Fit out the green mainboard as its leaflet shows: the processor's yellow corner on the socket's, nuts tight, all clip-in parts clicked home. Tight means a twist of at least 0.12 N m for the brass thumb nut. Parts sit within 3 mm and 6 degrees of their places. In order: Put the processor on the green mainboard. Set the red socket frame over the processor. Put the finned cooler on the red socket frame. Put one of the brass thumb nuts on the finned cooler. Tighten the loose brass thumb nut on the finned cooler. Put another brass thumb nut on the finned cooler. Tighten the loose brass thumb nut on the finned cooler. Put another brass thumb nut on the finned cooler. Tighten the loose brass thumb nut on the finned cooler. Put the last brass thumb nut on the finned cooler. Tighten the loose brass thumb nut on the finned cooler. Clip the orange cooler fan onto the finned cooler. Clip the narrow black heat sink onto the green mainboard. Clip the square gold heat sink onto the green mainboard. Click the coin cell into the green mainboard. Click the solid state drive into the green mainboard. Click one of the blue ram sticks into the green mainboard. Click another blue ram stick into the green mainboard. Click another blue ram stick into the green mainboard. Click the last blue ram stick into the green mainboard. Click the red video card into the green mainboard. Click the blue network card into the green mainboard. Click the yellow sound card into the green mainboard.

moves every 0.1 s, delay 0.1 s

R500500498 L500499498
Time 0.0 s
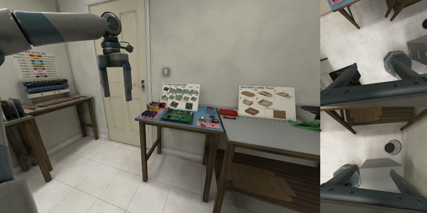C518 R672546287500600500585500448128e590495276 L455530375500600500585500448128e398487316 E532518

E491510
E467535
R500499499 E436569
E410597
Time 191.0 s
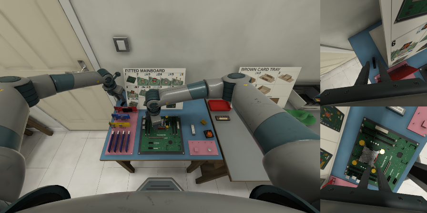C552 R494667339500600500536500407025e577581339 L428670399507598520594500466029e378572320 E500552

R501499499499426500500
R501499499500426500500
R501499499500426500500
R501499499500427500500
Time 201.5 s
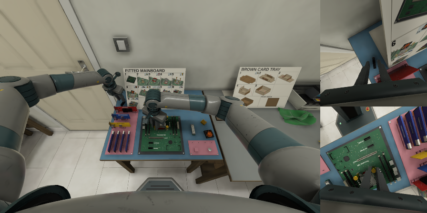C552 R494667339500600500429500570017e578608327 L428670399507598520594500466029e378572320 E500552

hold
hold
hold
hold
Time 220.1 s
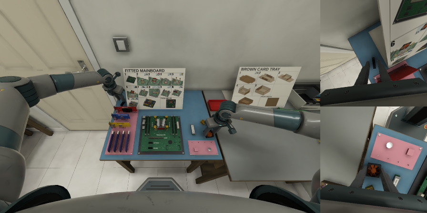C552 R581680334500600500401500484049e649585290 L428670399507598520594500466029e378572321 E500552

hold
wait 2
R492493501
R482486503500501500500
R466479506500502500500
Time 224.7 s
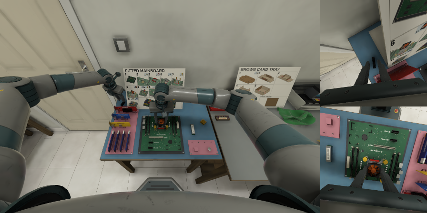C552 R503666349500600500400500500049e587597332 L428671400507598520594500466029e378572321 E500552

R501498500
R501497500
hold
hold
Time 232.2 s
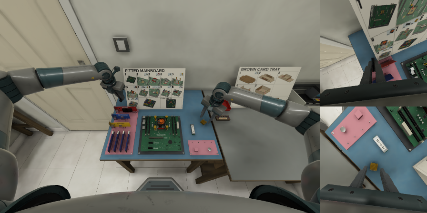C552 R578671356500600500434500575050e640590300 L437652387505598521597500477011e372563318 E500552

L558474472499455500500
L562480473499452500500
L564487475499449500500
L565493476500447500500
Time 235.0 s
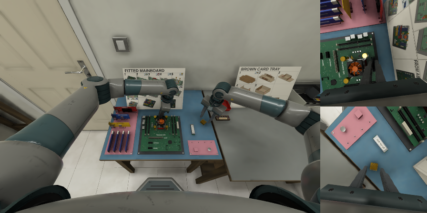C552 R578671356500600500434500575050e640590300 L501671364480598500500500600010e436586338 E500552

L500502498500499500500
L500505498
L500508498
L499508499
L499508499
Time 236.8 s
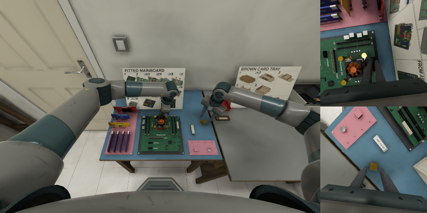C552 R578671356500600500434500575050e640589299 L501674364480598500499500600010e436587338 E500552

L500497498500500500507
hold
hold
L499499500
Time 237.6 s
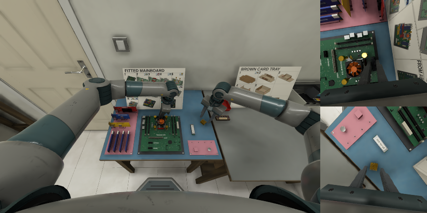C552 R578671356500600500434500575050e640590300 L502674364480598500499500600017e437587338 E500552

L499475499
L498459499
L495451496500502500500
L483460486500512498500
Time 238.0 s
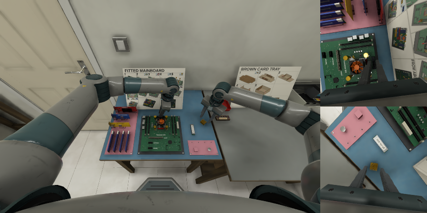C552 R578671356500600500434500575050e640590299 L501666364480598500499500600017e435584339 E500552

L468475473499524497500
L455492463498536496500
L449500458497543495504
L448504456497548495500
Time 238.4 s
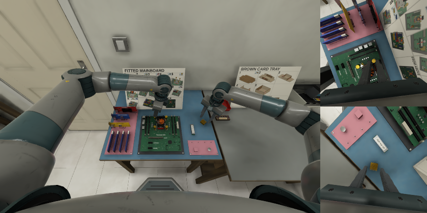C552 R578671356500600500434500575050e640590300 L490658354485599506532500595022e417577338 E500552

L449506455496550495500
L450507454495552495500
L450507454494552496500
L449508454493551496500e439488470
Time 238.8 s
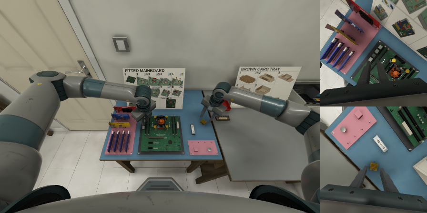C552 R578671356500600500434500575050e640590300 L474660340494600508579500561022e394575331 E500552

L449508454493548497500
L452508457494543498500
L457508460495536499500
L465508468496526500500
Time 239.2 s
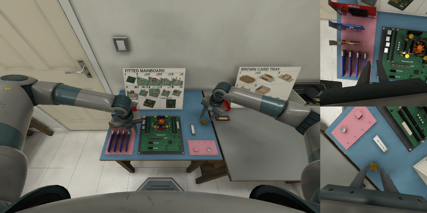C552 R578671356500600500434500575050e640590300 L460663328500600503598500520021e380572323 E500552

L474507476497516500500
L484505485
L492502492499503500500
hold
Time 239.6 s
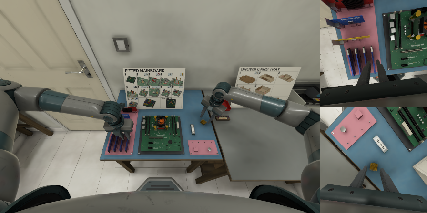C552 R578671357500600500434500575050e640590300 L451665320500600500600500501021e371571315 E500552

hold
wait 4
L501500500
hold
hold
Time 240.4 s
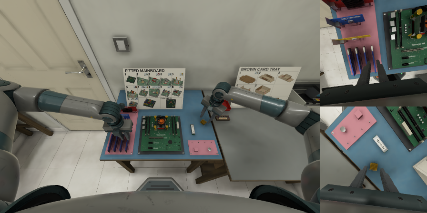C552 R578671357500600500434500575050e640590300 L451665320500600500600500501021e371571315 E500552

hold
hold
R500506499500501500500
R500514499500503500500
R499519498
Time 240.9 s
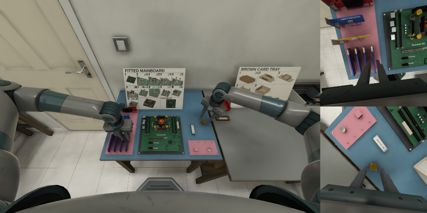C552 R578672357500600500435500576050e640590300 L451665320500600500600500501021e371571315 E500552

R499519498
R499517498501501500500
R500515499
R500510499
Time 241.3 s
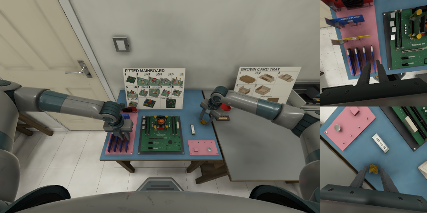C552 R578679356500600500437500577050e639593299 L451665320500600500600500501021e371571315 E500552

hold
R499501499500500500500
hold
R500499499500500500460
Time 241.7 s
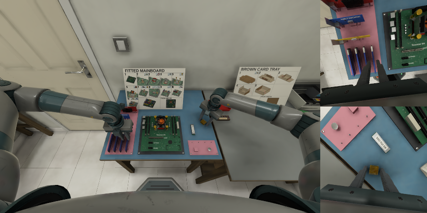C552 R578680356500600500437500577050e638594299 L451665320500600500600500501021e371571315 E500552

R500499499500500500460
R500499499500500500465
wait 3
R497488498500499500500
R492477495500496500500
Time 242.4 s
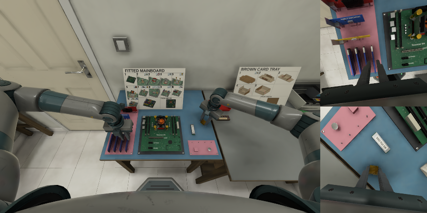C552 R578680356500600500437500577031e638594299 L451665320500600500600500501021e371571315 E500552

R482467488500490500500
R472464480500485500500
R463467474500480500500e493491514
R459472471500478500500e488494517
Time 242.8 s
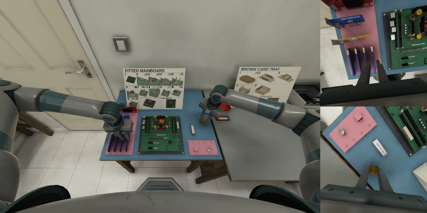C552 R572670352500600501428499570031e638591301 L451665320500600500600500501021e371571315 E500552

R457478471499477500500e485497519
R457482470499477500500
R457486471499476500500
R457489470500476500500
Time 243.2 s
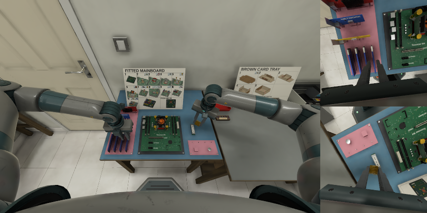C552 R560664344500600501414500552031e635590305 L451665320500600500600500501021e371571315 E500552

R457491470500476500500
R456494469500477500500
R454498468499477500500
R453503467499477500500
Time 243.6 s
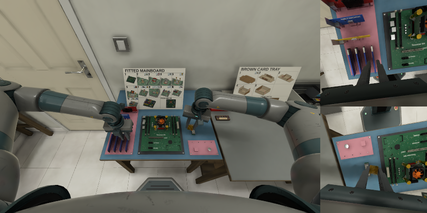C552 R546661335500600501404500527031e627592312 L451665320500600500600500501021e371571315 E500552

R456513469500480500500e463517518
R462523473500484501500e467519512
R475528482500490501500e478519504
R487527490
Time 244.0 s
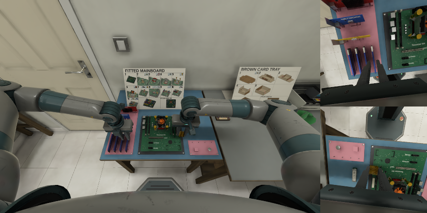C552 R530666324500600500400500502031e614600318 L452665320500600500600500501021e371571315 E500552

R496519496
hold
hold
hold
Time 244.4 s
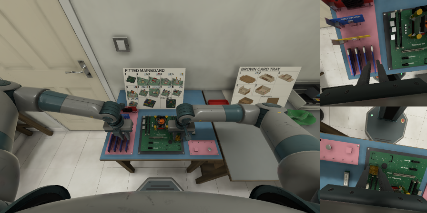C552 R528671323500600500400500499031e613602317 L452665320500600500600500501021e371571315 E500552

hold
R501502499
R501505499500500499500
R501507499
R501508499
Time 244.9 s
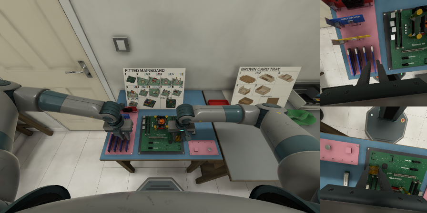C552 R528673323500600500400500499031e612603317 L452665320500600500600500501021e371571315 E500552

R500508499
R500508499
R500508499
R500509499
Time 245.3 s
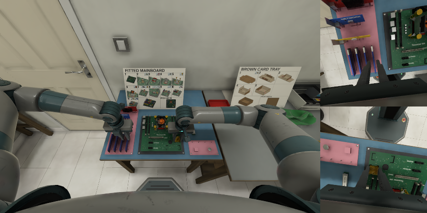C552 R528675323500600500400500499031e612604317 L452665320500600500600500501021e371571315 E500552

R500510499
R500508499
R500506499
R501503499
R501500499
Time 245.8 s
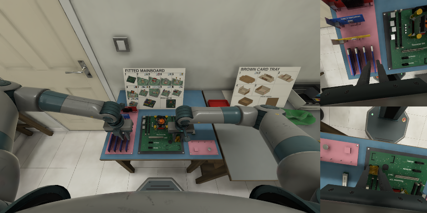C552 R528675323500600500400500499031e612604317 L452665321500600500600500501021e371571316 E500552

R500498499
R500497499
hold
hold
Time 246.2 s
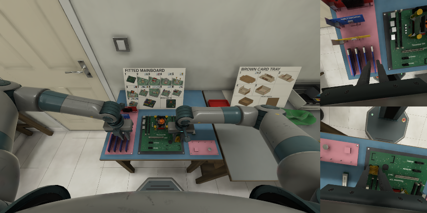C552 R528675323500600500400500499031e612604316 L452665320500600500600500501021e371571315 E500552

R500499499
hold
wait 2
R500499499500500500510
R500499499500500500507
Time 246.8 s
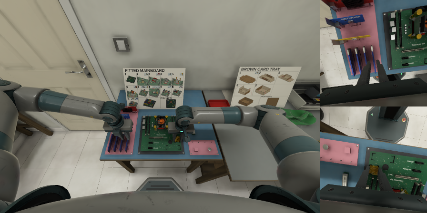C552 R528675323500600500400500499033e612604316 L451665320500600500600500501021e371571315 E500552

hold
hold
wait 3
R504488498
R511476496
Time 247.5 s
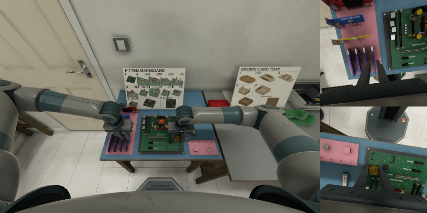C552 R528674323500600500400500499038e612604316 L452665320500600500600500501021e371571315 E500552

R526469492
R542472486500500500497
R556480482
R565488479e561475461
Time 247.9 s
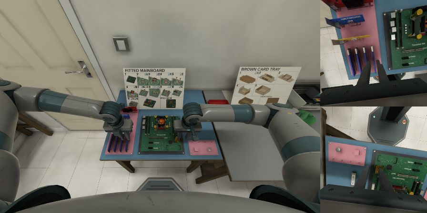C552 R537666320500600500400500499035e619599315 L452665320500600500600500501021e371571315 E500552

R568496478e563475452
R568501478e561473447
R565505479e554474445 L500499499
R559507480e547475447
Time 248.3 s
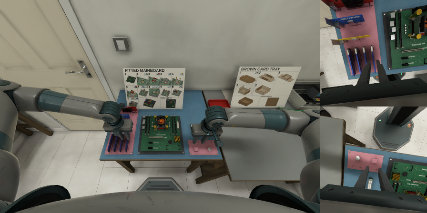C552 R561665313500600500400500499035e644589296 L451665320500600500600500501021e371571315 E500552

R548509484
R536509488
R521506492
hold
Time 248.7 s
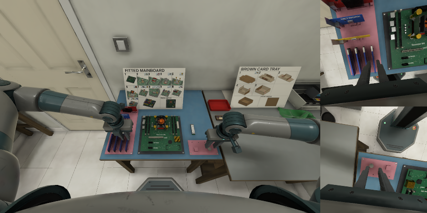C552 R575668309500600500400500499035e653584283 L451665320500600500600500501021e371571316 E500552

hold
hold
hold
R500507499
R500514500
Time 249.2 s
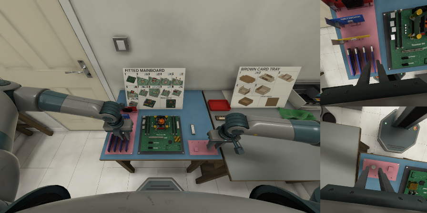C552 R575668309500600500400500499035e654583282 L451665320500600500600500501021e371571315 E500552

R500519500
R500520500
R500518500
R500516499
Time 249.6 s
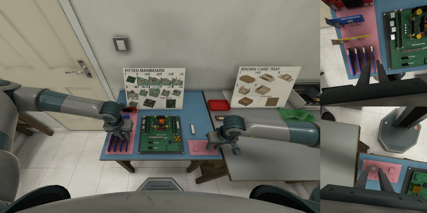C552 R576674309500600500400500499035e653587282 L451665320500600500600500501021e371571315 E500552

R500510499
hold
hold
hold
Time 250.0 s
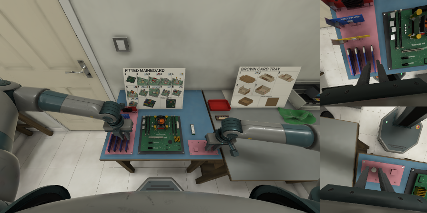C552 R576678309500600500400500499035e652588282 L451665320500600500600500501021e371571315 E500552

R499499499500501500465
hold
hold
hold
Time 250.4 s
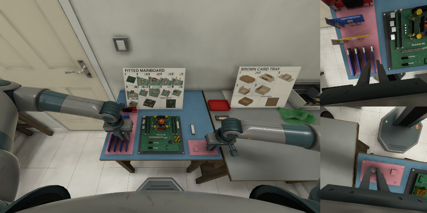C552 R576678309500600500400500500018e652588282 L451665320500600500600500501021e371571315 E500552

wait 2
R493492500
R483485502
R466481506e480509531
R450481509e467516545
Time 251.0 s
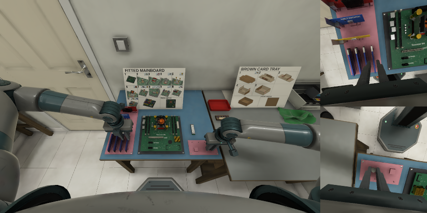C552 R574676309500600500400500500018e651588283 L451665320500600500600500501021e371571316 E500552

R438482511e455522554
R432483511e446525556
R430485512e440524555
R429487511e436521553
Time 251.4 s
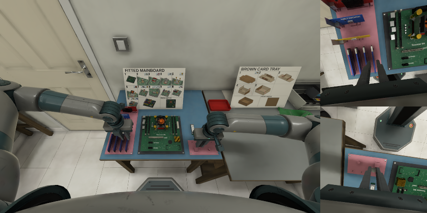C552 R556670312500600500400500500018e639594298 L451665320500600500600500501021e371571315 E500552

R429489512
R430492511
R434497511
R441504510501500501500
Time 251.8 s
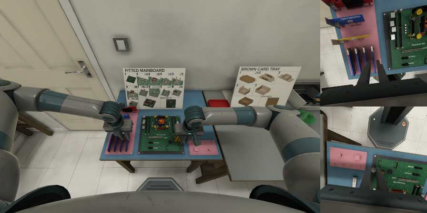C552 R530667317501600499400501500018e612603318 L452665320500600500600500501021e371571315 E500552

R459513506
R478519503
R493516500
hold
